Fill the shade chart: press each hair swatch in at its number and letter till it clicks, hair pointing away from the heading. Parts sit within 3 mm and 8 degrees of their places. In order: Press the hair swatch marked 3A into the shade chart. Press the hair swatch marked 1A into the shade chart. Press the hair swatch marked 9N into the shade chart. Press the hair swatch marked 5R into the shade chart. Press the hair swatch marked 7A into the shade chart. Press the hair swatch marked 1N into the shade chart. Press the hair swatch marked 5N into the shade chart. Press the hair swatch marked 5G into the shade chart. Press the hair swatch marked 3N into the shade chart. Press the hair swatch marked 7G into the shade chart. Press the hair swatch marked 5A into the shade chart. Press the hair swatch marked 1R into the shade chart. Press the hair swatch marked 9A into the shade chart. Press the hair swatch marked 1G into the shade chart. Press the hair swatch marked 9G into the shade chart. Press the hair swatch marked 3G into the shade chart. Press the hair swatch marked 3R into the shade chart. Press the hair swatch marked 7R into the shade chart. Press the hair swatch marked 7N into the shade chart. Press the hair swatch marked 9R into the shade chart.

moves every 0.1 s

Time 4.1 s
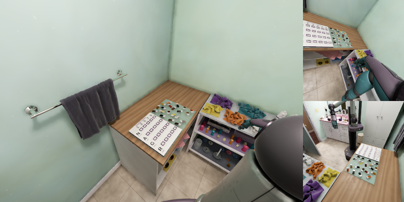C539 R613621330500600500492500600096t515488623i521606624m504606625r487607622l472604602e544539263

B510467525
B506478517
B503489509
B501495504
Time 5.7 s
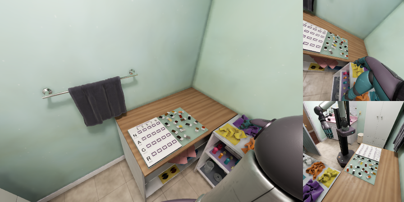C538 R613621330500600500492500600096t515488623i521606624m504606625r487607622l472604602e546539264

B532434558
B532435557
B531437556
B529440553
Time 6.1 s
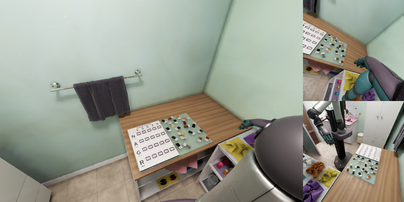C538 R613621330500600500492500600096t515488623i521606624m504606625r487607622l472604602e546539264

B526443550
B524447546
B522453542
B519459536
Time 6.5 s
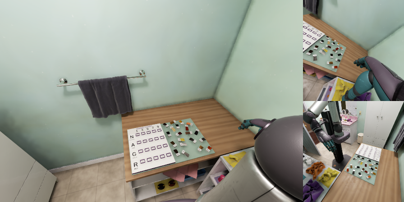C539 R613621330500600500492500600096t515488623i521606624m504606625r487607622l472604602e544539263

B516466530
B512472524
B508480517
B505488510
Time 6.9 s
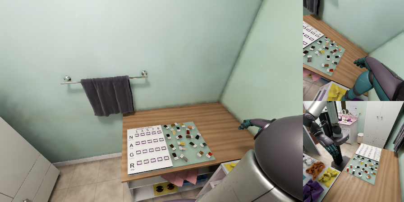C539 R613621330500600500492500600096t515488623i521606624m504606625r487607622l472604602e545539263

hold
hold
hold
hold
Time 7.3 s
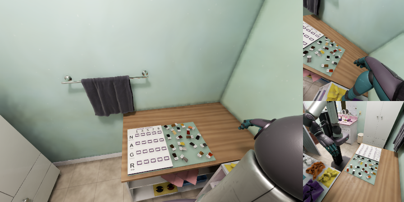C538 R613621330500600500492500600096t515488623i521606624m504606625r487607622l472604602e546539264

hold
hold
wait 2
Rm500497500
Ri498500500m500480498r500487501l500497502
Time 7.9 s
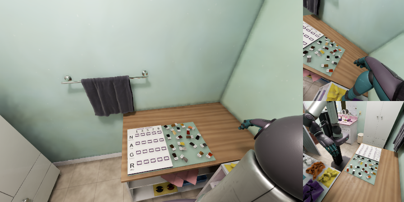C539 R613621330500600500492500600096t515488623i521606624m504606625r487607622l472604602e546539264

Ri496500500m501453483r500460494l502476507
Ri495500500m502444459r502439468l506444494
Rm502459454r503448451l507438465
Ri498500500m502483466r502474452l505461454
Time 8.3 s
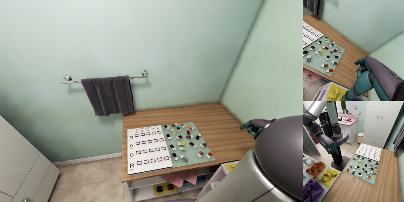C539 R613621330500600500492500600073t515488623i516605624m505547589r489545594l477549597e546539264

Rr501495473l502489463
Rr500500490l500500487
Rm500500499l501500497
R500500501500499500500r500500499l501500498
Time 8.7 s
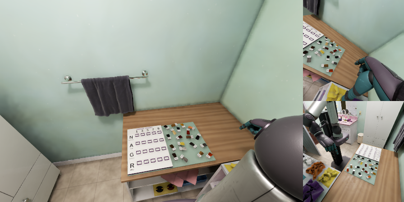C539 R613621330500600500492500600072t515488623i516605624m507543575r490540567l479538562e546539264

R499502506499497500500l501500498
R498505515497493500500
R496510526495488500500l500501499
R493514538494483499500e530508518
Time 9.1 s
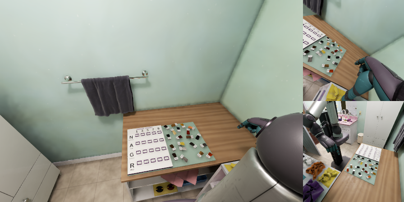C538 R613622333500600498486502599072t515488623i516605624m507543575r490540566l479538560e549539266

R490518549494479499500e538512523
R486521559494475499500e544516527
R483523566495473500500e549522533
R478524572497471500500e551527537
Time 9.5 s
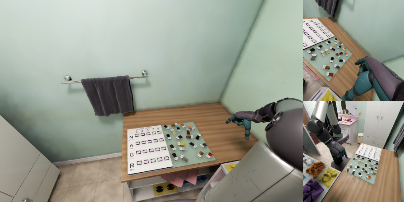C539 R609628350502600491463510592072t515488623i516605624m507543575r490540566l479539560e561544274

R475524574499471501500e551533538
R473522573502473501500e549537538
R472520569503476502500e546540536
R474517563505479503500e542541533
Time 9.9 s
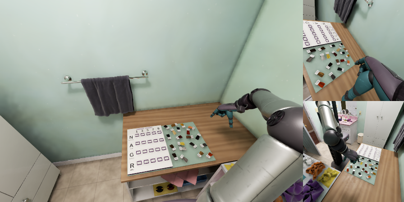C539 R603634369504599490440510579072t515488623i516605624m507543575r490540566l479539560e577554286

R477514555506483503500e536540530
R481511546506486503500e530537525
R485508537506490503500e523532520
R489505527505493503500e517526516
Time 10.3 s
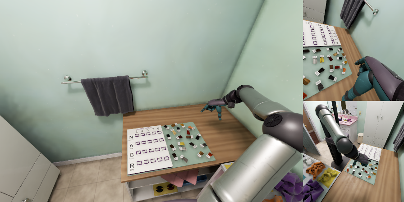C539 R595640388502600497425503566072t515488623i516605624m507543575r490540566l479539560e587566294

R493503517e511517510
R496501509502498501500
hold
hold
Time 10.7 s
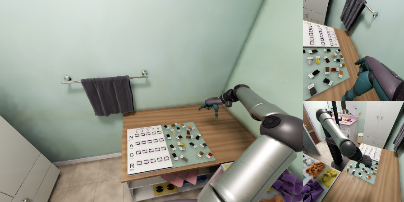C539 R594640393500600500422500563072t515488623i516605624m507543575r490540566l479539560e590570297

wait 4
R499499498
R498499497
hold
hold
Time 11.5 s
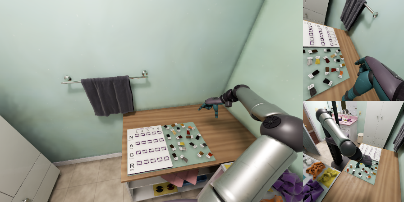C539 R593640393500600500422500563072t515488623i516605624m507543575r490540566l479539560e590570297

R499498499
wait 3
R499501499
R499505499e501507500
R499513499e501514500
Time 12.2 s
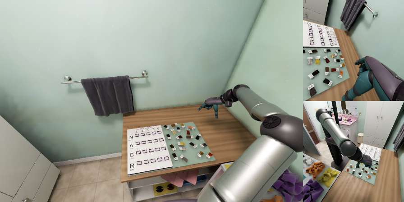C539 R593640393500600500422500563072t515488623i516605624m507543575r490540566l479539560e590570297

R500521499e501522500
R500528499e501527501
R500532499e501529501
R499531498e501529501
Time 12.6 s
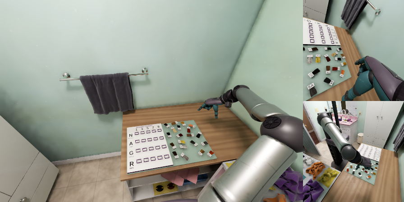C539 R593641393500600500422500563072t515488623i516605624m507543575r490540566l479539560e590571297

R499530498e500529500
R499528499e500529500
R499528499e500529500
R499528499e500529501
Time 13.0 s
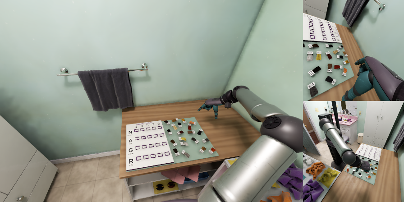C539 R593642393500600500422500563072t515488623i516605624m507543575r490540566l479539560e590570297

R499528499e500529501
R499527499e500529501
R499526499e500529500
R500527499e500529500
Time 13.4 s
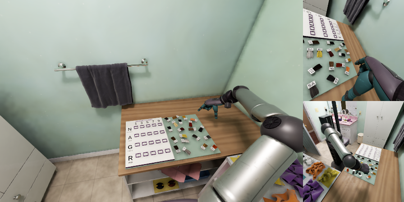C539 R593642393500600500422500563072t515488623i516605624m507543575r490540566l479539560e590570297

R500527499e500529500
R500527499e500529500
R499524499e499528500
R499518499e498524500
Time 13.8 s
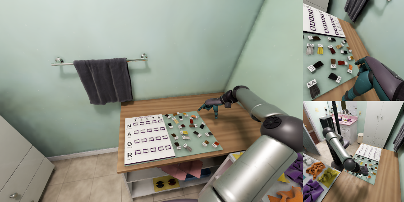C539 R593642393500600500422500563072t515488623i516605624m507543575r490540566l479539560e590572297

hold
hold
hold
hold
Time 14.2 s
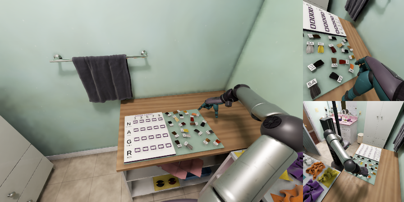C539 R593640393500600500422500563072t515488623i516605624m507543575r490540566l479539560e590570297

Rt500501500i500499500
R499502499t500512501i499489501
R499503498
R499506498t500515501i500485501
R500509497t500513500i500486500
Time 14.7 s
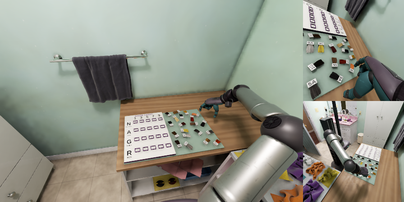C539 R593641393500600500422500563056t515499624i515595625m507543575r490540566l479539560e590570297

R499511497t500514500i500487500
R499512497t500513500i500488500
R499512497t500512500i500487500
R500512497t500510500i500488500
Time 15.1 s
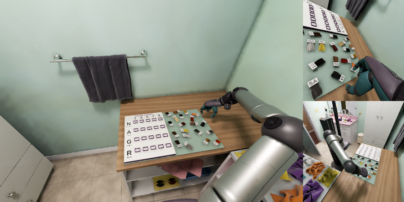C539 R593644392500600500422500563032t515514624i515579625m507543575r490540566l479539560e590571296

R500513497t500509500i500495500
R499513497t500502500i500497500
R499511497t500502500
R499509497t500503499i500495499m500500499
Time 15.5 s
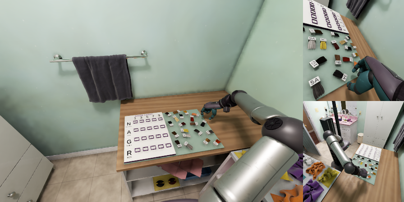C539 R593649391500600500422500563019t515523624i515570625m507543575r490540566l479539560e591572296

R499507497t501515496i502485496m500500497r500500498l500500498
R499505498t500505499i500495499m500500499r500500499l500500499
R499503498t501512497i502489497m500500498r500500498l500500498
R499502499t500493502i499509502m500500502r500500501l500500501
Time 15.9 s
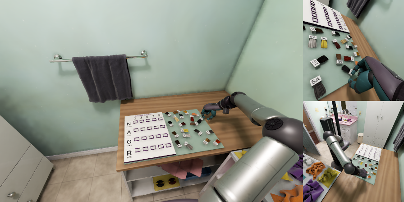C539 R593651391500600500422500563005t516532622i516561623m507543573r490540565l479539559e592572296

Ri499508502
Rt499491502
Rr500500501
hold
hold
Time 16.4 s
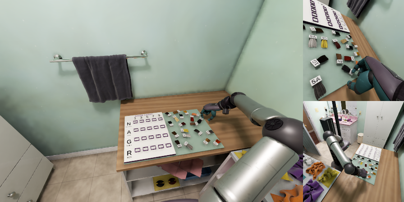C539 R593651391500600500422500563016t515525624i515568625m507543574r490540566l478539560e592572296

R494495512501503500500
R489492523501507500500
R489494524
R492499515
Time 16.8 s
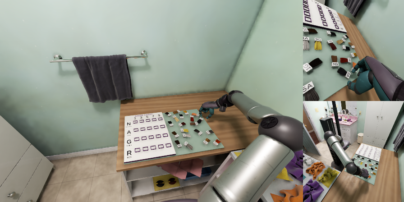C539 R591650396500600500425500567016t515525624i515568625m507543574r490540566l478539560e590572299

R497502506500502500500
R499503501
hold
hold
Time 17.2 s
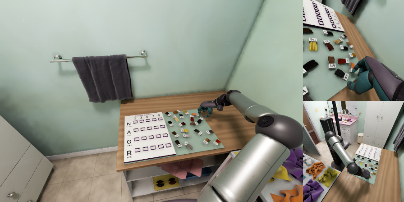C539 R590651398500600500427500568016t515525624i515568625m507543574r490540566l478539560e590573300

R499500499
hold
hold
R497505496500501500500
R494511494
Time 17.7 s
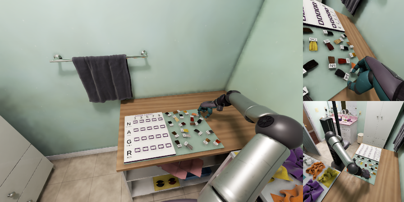C539 R590651398500600500427500568016t515525624i515568625m507543574r490540566l478539560e590573300

R494515494
R496514495
R498510497
R499506498t500504500i500496500
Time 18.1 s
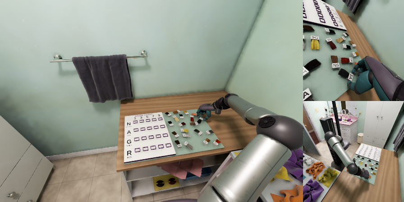C539 R589656396500600500427500569016t515525624i515568625m507543574r490540566l478539560e591573300

R499503499
R499502499t500504500i500496500
Rt500503500i500496500
Rt500499500i500496500
Rt500502499i500497499
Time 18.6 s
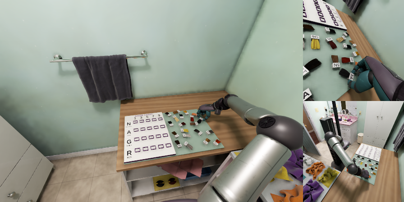C539 R589657396500600500427500569011t515528624i515564626m507543574r490540566l478539560e591574300

Rt501509498i501492497m500500497r500501498l501500498
Rt501516496i502487496r500500497
Ri502487496m500500497l501500497
R499497499t501515496i502486496m500500497r500500497
R499489499m500500497r500500497l501500497
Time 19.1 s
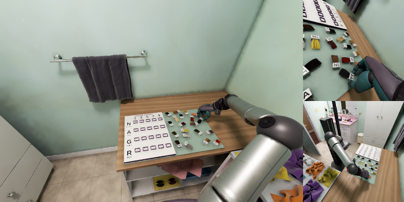C539 R589657396500600500427500569008t515530624i515563625m507544570r490540562l479539557e591574300

R498478499m500500497r500500497
R489468497500498500500m500500497r500500497l500500498
R475464494500494500500m500500497r500500497l500500498
R453467489500489500500
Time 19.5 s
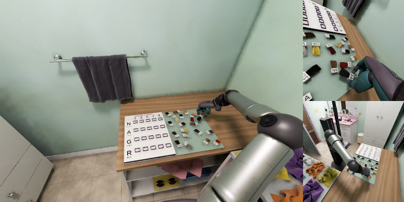C539 R585648395500600500425500566008t515530624i515563625m507544567r490540559l479539554e589570298

R434473484500483500500m500500497r500501498l500501498
R420482481500480499500
R413489479500478499500
R409495479500477500500m500501498r499501499l500501499
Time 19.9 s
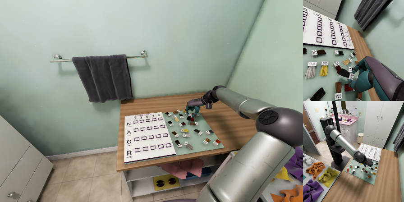C539 R561642390501600500413500550008t515530624i515563625m507544564r490541558l479540552e582563296

R409498478500476500500
R408499478500476501500
R408499477500476500500r500501499l500501499
R408499477500477500500
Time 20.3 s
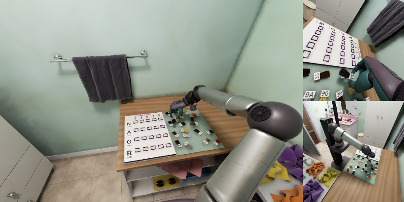C539 R537642384500600500404500529009t515530624i515563625m507545563r490542557l478541551e576559298

R408500478500477500500
R408501478500477501500
R410503478500477501500
R418505480500479501500
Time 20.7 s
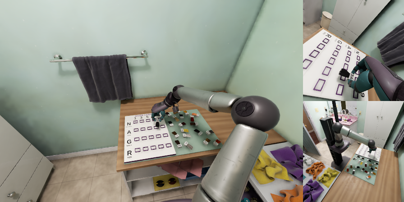C539 R505643377500600500400500501009t515530624i515563625m507545563r490542556l478542551e568559304

R430506482500482500500
R445508486500486500500
R458509489500489500500
R471511493500492500500
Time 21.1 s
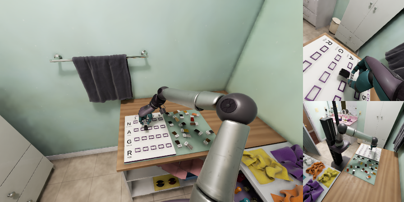C539 R489645373501600500401501487009t515530624i515563625m507545563r490542556l478542551e561562311

R482511495
R491512497
R497511498500499501500
R499508499
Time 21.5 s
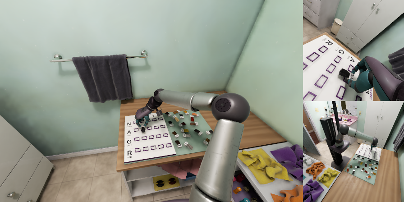C539 R484649372501600500401501483009t515530624i515563625m507545563r490542556l478542551e559564314

R500506499
hold
hold
hold
hold
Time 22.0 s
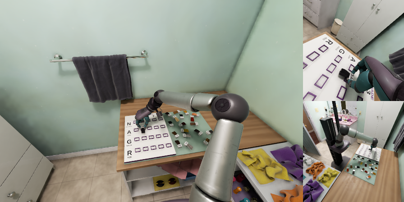C539 R484650372500600500401500483009t515530624i515563625m507545563r490542556l478542551e559565315

hold
hold
R501499500
R502499500
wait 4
R501502498
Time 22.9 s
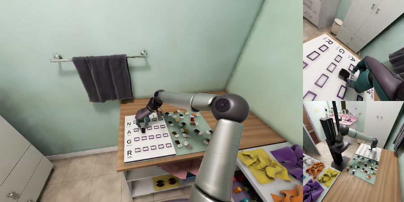C539 R485650372500600500401500483009t515530624i515563625m507545563r490542556l478542551e560565315

R501504497
R502507497
R501508498
R501507499
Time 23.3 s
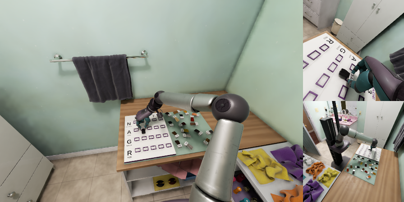C539 R485652372500600500401500483009t515530624i515563625m507545563r490542556l478542551e560565315

hold
R501503499
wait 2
R501504499t502519494i503482493r500501500
R501506499t504532486i506469485m500500501r500501501l501500501
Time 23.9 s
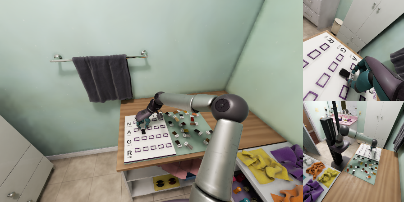C539 R485653372500600500401500483009t515530624i515563625m507545563r490542556l478542551e560566316

R501510499t506541479i509461478
R501514499t506541478r500501500
R501516499t506541478i509460477r500500499
R501518499m500500499l500500499
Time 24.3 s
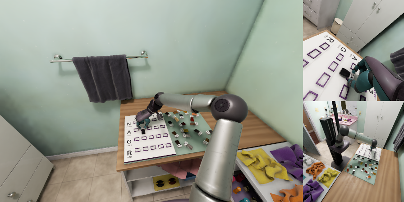C538 R484654373499600501401500483007t515532623i515563625m507545564r490543557l479542552e560566317

R501518499500500499500
hold
hold
hold
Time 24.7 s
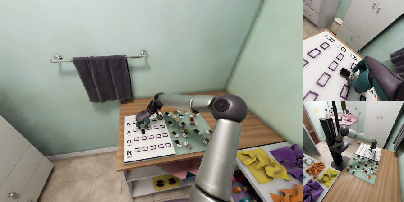C538 R484654373499600501401499483007t515532623i515563624m507545563r490543556l478542551e560566318

R500509499t504531486i506468485
R500502499t501511497i502488497
R500499499t500499500i500501500
R501496499t500497500i500503500
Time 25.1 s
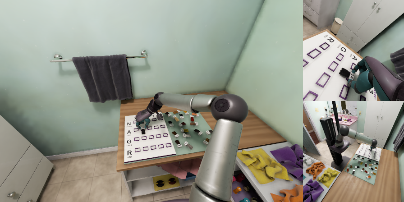C539 R485654372500600501401500483010t515530623i515564625m507545563r490543556l478542551e560566316

R501488499i500504500
R502480499t500498500
R510477503500501500500t500499500
R522479508500502500500t500497500m500499504r500500503l500499503
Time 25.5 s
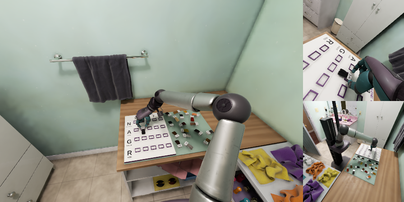C539 R486649372500600500401500483013t515528623i515568625m507545563r490543556l478542551e560564314

R542485517500504500500t500497501m500498507r500499504
R560488525500505500500m499499509r500497505l501498506
R574493530500505500500i500501501r500498505l500499504
R581495533500506500500m499501504r500500504l500500503
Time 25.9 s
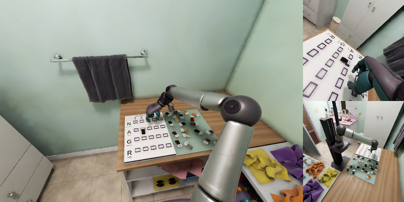C539 R503645380500600501401500488016t515525624i516569625m506543572r490540562l478540557e565564312

R584498534500506500500m500500502r500501503l500500502
R584499534500506500500m500500502r500500502
R584500534500506500500r500500502
R583501533500506500500l500500501
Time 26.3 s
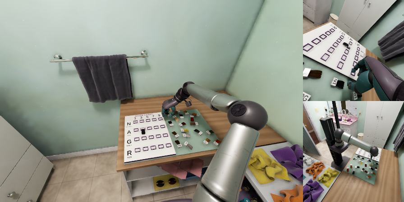C539 R526645390500600500400500494016t515525624i516569626m506543573r490541565l478540558e573570313

R576503530500506500500r500499501
R566504526500505499500r500499501
R552505520500504499500
R539506515l501499501
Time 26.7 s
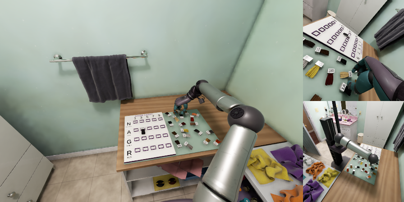C539 R549646399500600500400500500016t515525624i516569626m506543574r490540566l478540559e578578316

R526507510
R516507506500501500500
R508508503
R503508501
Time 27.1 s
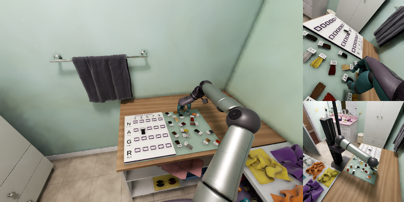C539 R554649402500600500400500501016t515525624i516569626m506543574r490540566l479539560e580582318

R501507500
R500506499
hold
hold
